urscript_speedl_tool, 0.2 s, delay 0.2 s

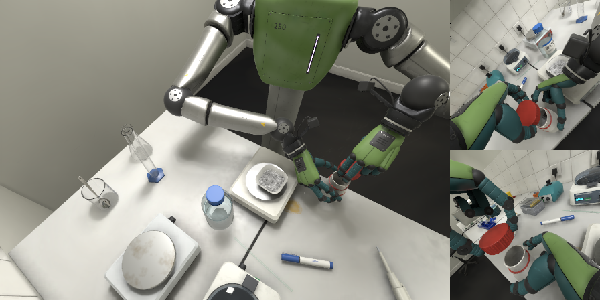R 292 614 296, 85 50 -15, -22 8 -97, 81, tips 15 -1 125, 23 96 127, 6 94 125, -10 40 66, -21 40 59. L 303 522 292, 0 100 0, 73 0 68, 48, tips 15 -14 124, 24 -77 125, 6 -77 125, -10 -43 56, -22 -41 51. Camera 1593, -4 82 57, 100 5 0

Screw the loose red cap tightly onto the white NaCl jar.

speedl(in_tool([-0.016, 0.003, 0.024, 0.00, 0.00, 0.00]), a=5) # right
rq_move(39) # right
set_thumb([0.000, 0.000, 0.000]) # right
set_index([-0.002, 0.007, 0.000]) # right
set_middle([0.000, 0.000, 0.000]) # right
set_ring([0.000, 0.000, 0.000]) # right
set_little([0.000, 0.000, 0.000]) # right
speedl(in_tool([0.000, 0.000, 0.000, 0.00, 0.00, 0.00]), a=5) # left
rq_move(166) # left
set_thumb([0.000, 0.000, 0.000]) # left
set_index([0.000, 0.000, 0.000]) # left
set_middle([0.000, 0.000, 0.000]) # left
set_ring([0.000, 0.000, 0.000]) # left
set_little([0.000, 0.000, 0.000]) # left
